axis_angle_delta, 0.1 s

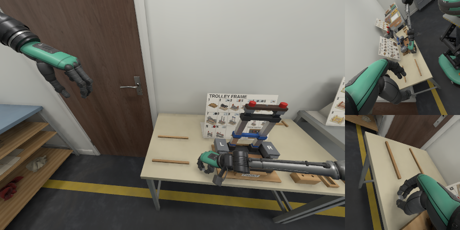R 412 -122 805, 0 0 -100, 71 70 0, 9, tips 16 35 124, 24 59 125, 5 59 125, -10 42 56, -22 42 51. L 408 335 1211, 0 0 -100, -17 99 0, 38, tips 15 -20 125, 24 -73 125, 7 -74 126, -10 -40 66, -21 -39 60. Base. Head 5 35. Camera 116 8 1376, 78 7 -62, 9 -100 -1

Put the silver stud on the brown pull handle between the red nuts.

right position: 0.0 0.0 0.7; rotation: -0.36 0.72 0.59 0.1; gripper: 0.0; thumb: 0.2 2.1 -0.8; index: -0.2 -1.1 -0.4; middle: 0.0 -1.1 -0.5; ring: 0.0 0.0 0.0; little: 0.1 -0.1 0.1
left thumb: 0.0 0.1 0.0; middle: 0.0 0.0 0.0; ring: 0.0 0.0 -0.1; little: 0.0 0.0 0.0
base: 0.0 0.0 0.0
